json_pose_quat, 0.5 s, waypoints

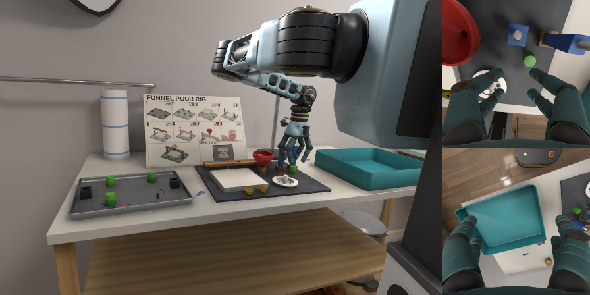R 441 -209 289, 0 0 -100, 0 100 0, 112, tips 19 -66 131, 19 66 131, -19 66 131, -19 -66 131. L 464 90 83, -1 0 -100, 39 -92 -1, 37, tips 18 27 131, 19 -27 131, -19 -27 131, -19 27 131. Base. Camera -390 389 338, 96 -4 -26, -3 -100 6
{"right": {"position": [0.441, -0.209, 0.289], "rotation": [0.001, 0.000, -1.000, 0.000], "gripper": 0.112, "thumb": [0.019, -0.066, 0.131], "index": [0.019, 0.066, 0.131], "middle": [-0.019, 0.066, 0.131], "ring": [-0.019, -0.066, 0.131]}, "left": {"position": [0.464, 0.090, 0.083], "rotation": [0.003, -0.980, -0.201, 0.004], "gripper": 0.037, "thumb": [0.018, 0.027, 0.131], "index": [0.019, -0.027, 0.131], "middle": [-0.019, -0.027, 0.131], "ring": [-0.019, 0.027, 0.131]}, "base": [0.000, 0.000, 0.000]}

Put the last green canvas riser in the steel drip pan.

{"left": {"position": [0.479, 0.068, 0.071], "rotation": [0.000, -0.985, -0.172, -0.001], "thumb": [0.018, 0.027, 0.130]}}
